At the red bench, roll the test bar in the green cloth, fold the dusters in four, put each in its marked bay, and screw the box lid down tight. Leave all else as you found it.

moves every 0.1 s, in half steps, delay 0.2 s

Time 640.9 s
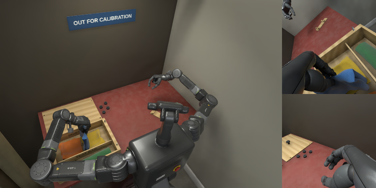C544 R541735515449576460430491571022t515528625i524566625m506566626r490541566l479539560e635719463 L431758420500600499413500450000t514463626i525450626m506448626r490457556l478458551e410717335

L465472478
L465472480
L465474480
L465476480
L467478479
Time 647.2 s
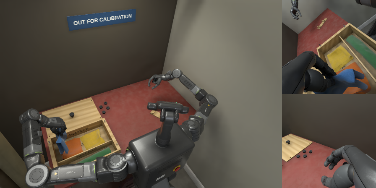C544 R541735515449576460430491571022t515528625i524566625m506566626r490541566l479539560e635719463 L401743403500600499413500450000t514463626i525450626m506448626r490457556l478458551e411711328

L498512496
L498512496
L501514497
L502516499
L505514502
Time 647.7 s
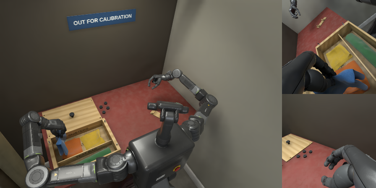C544 R541735515449576460430491571022t515528625i524566625m506566626r490541566l479539560e635719463 L401747403500600500413500450000t514463626i525450626m506448626r490457556l478458551e411712327

L508514503
L510514504
L512512503
L516510506
L516510508
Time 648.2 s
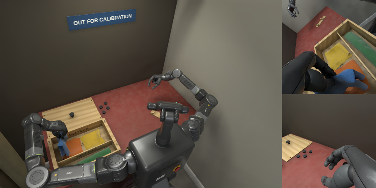C544 R541735515449576460430491571022t515528625i524566625m506566626r490541566l479539560e635719463 L402751403500600500413500450000t514463626i525450626m506448626r490457556l478458551e411713326

L519510509
L519510509
L519508509
L521508509
L522506510
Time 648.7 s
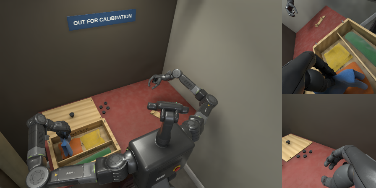C544 R541735515449576460430491571022t515528625i524566625m506566626r490541566l479539560e635719463 L406755406500600500413500450000t514463626i525450626m506448626r490457556l478458551e411714327

L522506510
L523506512
L523506512
L524506511
L524506511
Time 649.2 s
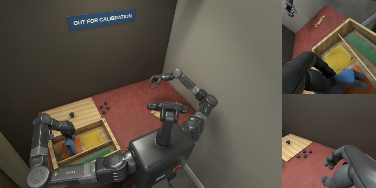C544 R541735515449576460430491571022t515528625i524566625m506566626r490541566l479539560e635719463 L411757409500600500413500450000t514463626i525450626m506448626r490457556l478458551e411715327

L525506513
L525504513
L527504513
L527506513
L528506514
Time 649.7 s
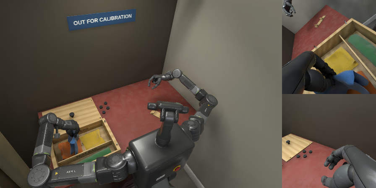C544 R541735515449576460430491571022t515528625i524566625m506566626r490541566l479539560e635719463 L417759412500600500413500450000t514463626i525450626m506448626r490457556l478458551e411716329

L528506514e498500512
L530506514e498498512
L528506514e499502509
L528504514e499504513
L528504514e498500512
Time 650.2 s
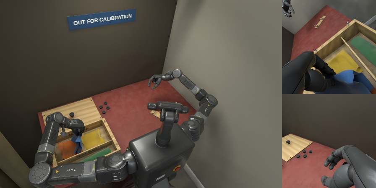C544 R541735515449576460430491571022t515528625i524566625m506566626r490541566l479539560e635719463 L424761416500600500413500450000t514463626i525450626m506448626r490457556l478458551e411717331

L528504514e498500512
L527504513e499504509
L526504511
L524506511
L523506512
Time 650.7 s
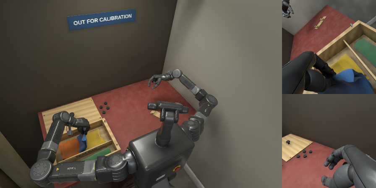C544 R541735515449576459430491571022t515528625i524566625m506566626r490541566l479539560e635719463 L431763420500600500413500450000t514463626i525450626m506448626r490457556l478458551e410717335

L524508511
L522508510
L522510510
L522510510
L521512509
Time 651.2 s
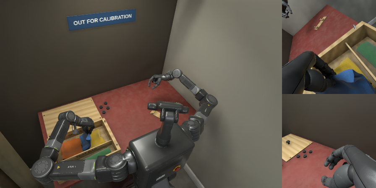C544 R541735515449576460430491571022t515528625i524566625m506566626r490541566l479539560e635719463 L437765424500600500413500450000t514463626i525450626m506448626r490457556l478458551e410719338

L516514508
L516516508
L518518507
L516518506
L513518505
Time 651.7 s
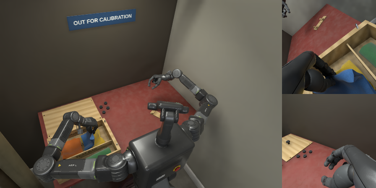C544 R541735515449576460430491571022t515528625i524566625m506566626r490541566l479539560e635719463 L442769427500600500413500450000t514463626i525450626m506448626r490457556l478458551e411721341

L513518505
L515520505
L513520505
L512518503
L510518504
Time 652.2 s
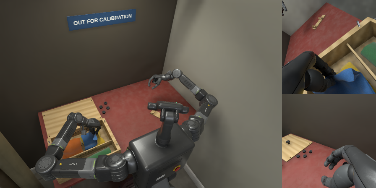C544 R541735515449576460430491571022t515528625i524566625m506566626r490541566l479539560e635719463 L446774429500600500413500450000t514463626i525450626m506448626r490457556l478458551e411724343

L510518504
L509518505
L508516503
L508516503
L507516501
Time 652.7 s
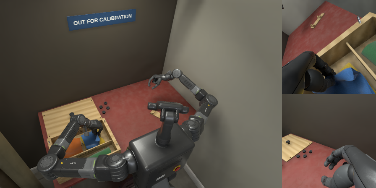C544 R541735515449576460430491571022t515528625i524566625m506566626r490541566l479539560e635719463 L449780430500600500413500450000t514463626i525450626m506448626r490457556l478458551e412726346

L507514501
L504508500
hold
hold
hold
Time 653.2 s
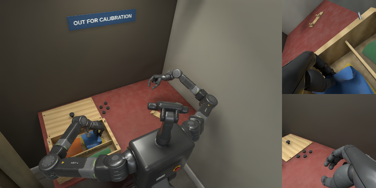C544 R541735515449576460430491571022t515528625i524566625m506566626r490541566l479539560e635719463 L451783431500600500413500450000t514463626i525450626m506448626r490457556l478458551e412728347

Lt502479492i496508496m499509495r500500501l500500501
Lt502490496i498500499m500501497r500501504
Lt501502498i500493499m500492499r500502508l500501504
Lt501507499i500490499m500489499r500501505l501502505
Lt501509500i499488500m500490500
Li499492500m500495500r500500502
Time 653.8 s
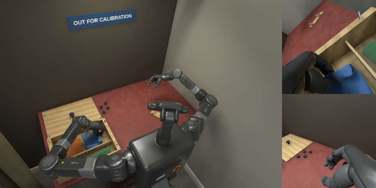C544 R541735515449576460430491571022t515528625i524566625m506566626r490541566l479539560e635719463 L451784431500600500413500450003t515463624i524446625m506443625r490459561l478459554e412728347

Lt500502500i500497500l500500502
Lr500500502
Lr500500502l500500502
hold
Lr500501501
Ll501501501
L501496497
L502490499
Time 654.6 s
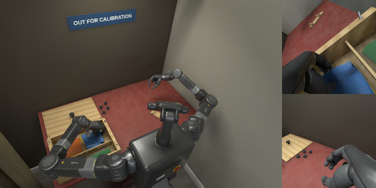C544 R541735515449576460430491571022t515528625i524566625m506566626r490541566l479539560e635719463 L451783431500600500413500450019t515470624i524436625m506436625r490460566l478460559e412728347

L502486499
L504482500
L507480501
L510478502
L508476503e498486505
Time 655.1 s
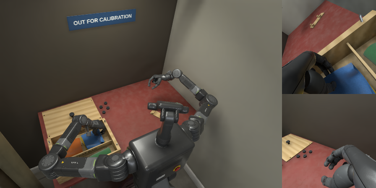C544 R541735515449576459430491571022t515528625i524566625m506566626r490541566l479539560e635719463 L451781432500600500413500450019t515470624i524436625m506436625r490460566l479461560e412727347

L507474501
L504470500
L501468497
L497464497
L491462493
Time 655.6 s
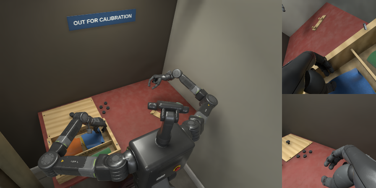C544 R541735515449576459430491571022t515528625i524566625m506566626r490541566l479539560e635719463 L453774433500600500413500450019t515470624i524436625m506436625r490460566l479461560e412725348

L485460491
L481460486
L484470487
L490482491
hold
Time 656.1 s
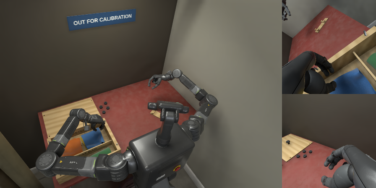C544 R541735515449576459430491571022t515528625i524566625m506566626r490541566l479539560e635719463 L450765431500600500413500450019t515470624i524436625m506436625r490460566l479461560e411721347

hold
hold
L488498492t500506500i500494500m500494500
L475496487t500512500i500488500m500488500
L466494482t500517500i500484500m500484500
L461494480t500514500i500486500m500486500
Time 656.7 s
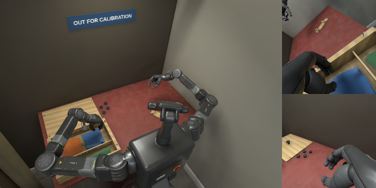C544 R541735515449576459430491571022t515528625i524566625m506566626r490541566l479539560e635719463 L447764430500600500413500450025t515473624i524433625m506433625r490460566l479461560e411720345

L454496478t500509500
L453496476
L450498473
L447502472
L443506472e500490478
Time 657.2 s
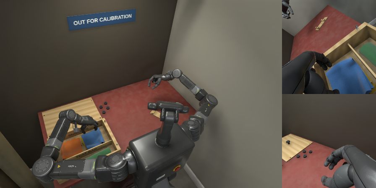C544 R541735515449576460430491571022t515528625i524566625m506566626r490541566l479539560e635719463 L437763425500600500413500450057t515489624i524417625m506417625r490460566l479461560e411719339

L443510474
L445514473
L445522473
L447528472
L451532475
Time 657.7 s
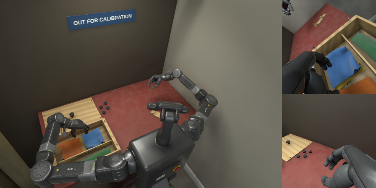C544 R541735515449576460430491571022t515528625i524566625m506566626r490541566l479539560e635719463 L422766418500600500413500450058t515490624i524417625m506417625r490460566l479461560e411718334

L459534480
L465534484
L475532487
L483530490
L489528494
